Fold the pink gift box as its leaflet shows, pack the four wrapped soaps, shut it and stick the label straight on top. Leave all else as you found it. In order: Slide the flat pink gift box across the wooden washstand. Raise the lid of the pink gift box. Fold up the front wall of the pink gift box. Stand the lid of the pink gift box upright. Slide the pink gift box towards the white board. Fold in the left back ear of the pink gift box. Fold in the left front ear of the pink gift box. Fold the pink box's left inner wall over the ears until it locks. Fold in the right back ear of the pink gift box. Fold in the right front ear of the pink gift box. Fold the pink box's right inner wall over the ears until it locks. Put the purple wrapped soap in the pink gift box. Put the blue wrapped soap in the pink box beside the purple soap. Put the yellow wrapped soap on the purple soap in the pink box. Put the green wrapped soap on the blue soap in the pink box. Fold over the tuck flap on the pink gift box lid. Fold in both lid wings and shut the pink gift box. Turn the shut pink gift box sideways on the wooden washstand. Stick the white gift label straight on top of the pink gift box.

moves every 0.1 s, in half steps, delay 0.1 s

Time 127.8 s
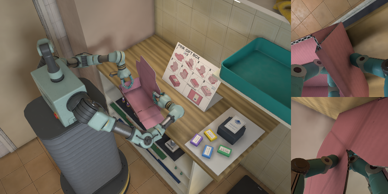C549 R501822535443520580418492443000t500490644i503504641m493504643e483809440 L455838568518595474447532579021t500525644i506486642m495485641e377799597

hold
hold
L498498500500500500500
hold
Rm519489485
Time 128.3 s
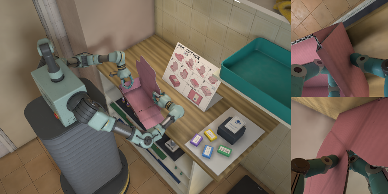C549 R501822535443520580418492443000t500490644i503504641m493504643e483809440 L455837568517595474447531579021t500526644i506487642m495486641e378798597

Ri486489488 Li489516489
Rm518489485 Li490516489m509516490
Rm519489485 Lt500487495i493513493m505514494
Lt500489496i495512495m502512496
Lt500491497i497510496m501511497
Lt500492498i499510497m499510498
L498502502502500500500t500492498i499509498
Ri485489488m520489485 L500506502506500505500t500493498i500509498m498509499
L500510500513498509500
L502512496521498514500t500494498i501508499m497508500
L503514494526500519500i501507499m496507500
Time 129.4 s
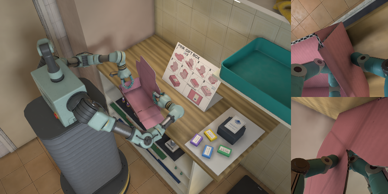C549 R501822535443520580418492443000t500490644i503504641m493504643e483809440 L455837568515596477447528580021t500527645i507488642m494487641e379797597

L503514494530500521500t500493498
L503516494528500519500t500490497i499508498m498508500
L502514496525500516500t500488496i496509497m501509499
L500514498519500512500t500481492i490512492m507513494
L498510500t500479491i488513491m508513493
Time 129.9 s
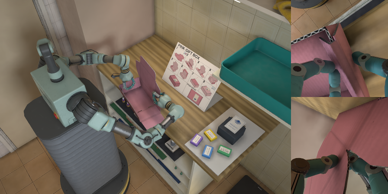C549 R501822535443520580418492443000t500490644i503504641m493504643e483809441 L455838567503600495444506583022t500529646i508488641m494487640e390791597

L498508504t500476490i486514491m510514493
L496504504i488514492
L495502506
L495502506
L495502506
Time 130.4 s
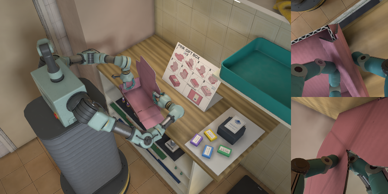C549 R501822535443520580418492443000t500490644i503504641m493504643e483809441 L455838567501600500444501583021t500528646i506488641m495488641e392789596

Lm510515491
hold
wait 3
L495500506496500498500
L493500505490500495500
L493498507483500488500e464528503
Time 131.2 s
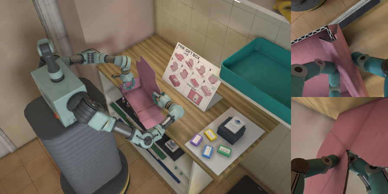C549 R501822535443520580418492443000t500490644i503504641m493504643e483809440 L455838568501600499444502583021t500528646i506488641m495487641e391789597

L493496509477500486500e456534502
L493494509474500481500i488516490m510517491
L493492507472500481500
L493492507475500484500
L495494506479500486500t500480491i487516488m511516489
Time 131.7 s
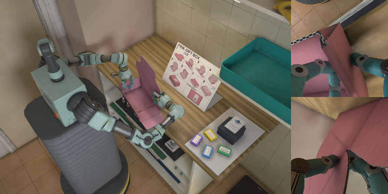C549 R501822535443520580418492443000t500490644i503504641m493504643e483809440 L455837568512598482446521581019t500526645i506488642m495487642e382796597

L496496504487498491500
L498496502
hold
hold
L496492502490506501500t500490496i493508494m506508495
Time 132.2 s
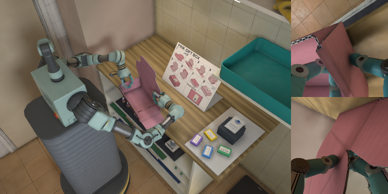C549 R501822535443520580418492443000t500490644i503504641m493504643e483809440 L455837569518595473447532578018t500525645i506489642m495488642e377798598

L492486503480512502500t500499500i499500500m500500501
L488482501474518502500t500501500i501499500m499499500
L486480497474522502500i501501500m500501499
L486478495478524502500t500501500i501501500m499501499
L489480493482526504500t500502499i502500499m498500499
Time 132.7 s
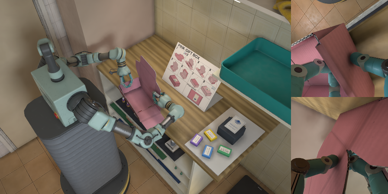C549 R501822535443520580418492443000t500490644i503504641m493504643e483809440 L453835568514591461453541578024t500527645i507486643m492485643e377797599

L489480493484524504500t500510501i518494502m484495502
L489482491485524507500t500512501i523492503m478495503
L487482491491524507500t500510501i525496503m476495503
L487484491497528508500t500501500i510500501m481496502
L487484491501532508500t500496500i502502501m486500501
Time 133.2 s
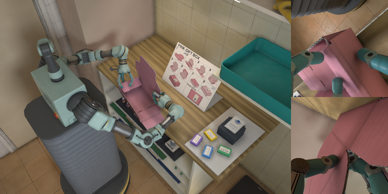C549 R501822535443520580418492443000t500490644i503504641m493504643e483809440 L450831566501586448467549581059t500540646i530481646m470480646e380793600

L487484491503532508500t500494500
L483488488507530509500i498501500m497503501
L477492484512524505500t500494499i492505498m508504499
L474496481514522503500t500486495i482511492m523510494
L473500483516520500500t500478492i474516487m532515488e508496499
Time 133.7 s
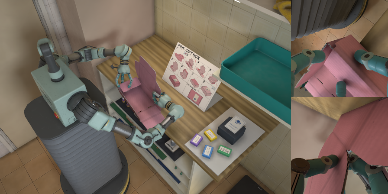C549 R501822535443520580418492443000t500490644i503504641m493504643e483809440 L446828564486587454483544588053t500533646i526485645m464482646e386787601

L481504486522516496500t500485494i484510492m522511492e504504496
L489510489529510489500t500489497i494505499m509506498
L493516489536506483500t500495500i503502504m497499504
L495520491536504481500t500498501i507500506m493497505
L495518493525502486500t500500502i510500507m492496505
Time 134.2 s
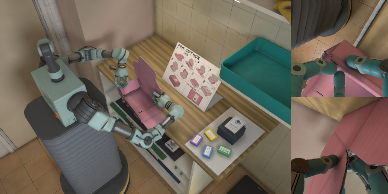C549 R501822535443520579418492443000t500490644i503503641m493503643e483809440 L444829562488595473494527596016t500521643i506490638m486492641e386787601

Lt500501502i512500507m493496503
L496512498t500502501i513500507m494497502
Lt500502501i514500507m495497502
Li515500507
L496508500500498502500t500501501i513499507m497498501
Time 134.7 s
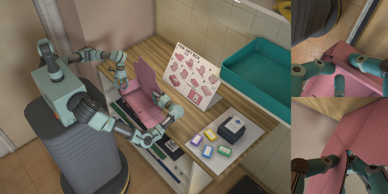C549 R501822535443520579418492443000t500490644i503503641m493503643e483809441 L444830561493598481495519598028t500525646i506487640m476486646e386788601

L494504499493494505500t500504500i516497506m496498500
L494498497485490509500t500509501i521495506m493496501
L494494497479486510500t500512501i523494505m492495501
L494488495475484512500t500510500i520495503
L497490494475486512500i518495502m495498500
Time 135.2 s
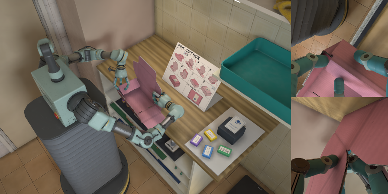C549 R501822535443520579418492443000t500490644i503503641m493503643e483809441 L443830561489595472489527596051t500535647i523483645m469481647e385788601

L499490492473490511500t500502500i516496502
L501494488479496510500i509498500
L501496486487498507500i500501500m498500500
Li496502500
L501498494498500502500
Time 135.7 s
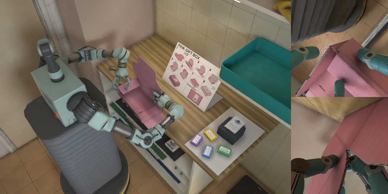C549 R501822535443520579418492443000t500490644i503503641m493503643e483809440 L443829559485589457481540590065t500539647i537479647m465480647e385788601

Li497501500m500501500
L500498498
hold
L498498498502500498500m501501500
L494498497503496488500
L490496495504492476500e458534498
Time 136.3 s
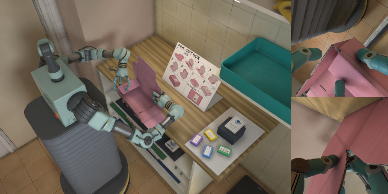C549 R501822535443520579418492443000t500490644i503503641m493503643e483809440 L443828558484589457481540590063t500539647i534481647m465480647e386788601

R493514493 L488496495503490466500m501500500
R491514493 L487494493504490462500t500497500i497501500m504502500
R491514491 L486494497502490460500t500491498i490506497m510506497
R491514493 L484494498500490460500t500483495i480511493m520511493
R493514493 L484496502499492464500t500476491i473515487m527515487
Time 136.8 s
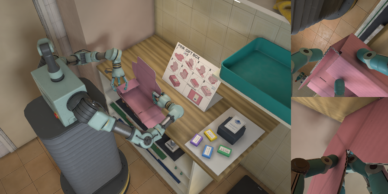C549 R500822535443520579418492443000t500490644i503503641m493503643e482809440 L442828557504591459484541590060t500539647i533481647m467481647e374796600

R493514493 L484496500503494472500t500482493i480511491m520511491
L486498499504498476500t500485495i486509494m513508495
L488498499506498478500t500491499i495507499m502502502
L486500499506500476500t500495500i497504500m498499504e454538476
L486502499507498473500t500501502i504501503m493496506
